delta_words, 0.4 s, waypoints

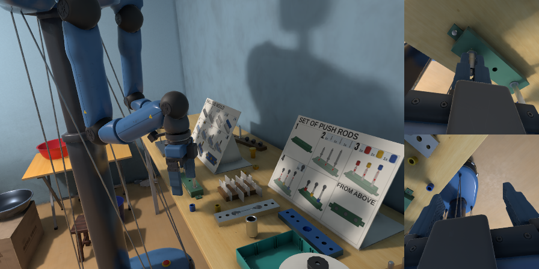R -89 376 743, 0 100 0, -30 0 -95, 94. L -127 500 1147, 0 100 0, 76 0 -64, 10. Base. Camera 573, -3 31 95, 100 10 0

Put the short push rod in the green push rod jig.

R right 0 L down 15 tipaway 0 close 10 B500500500
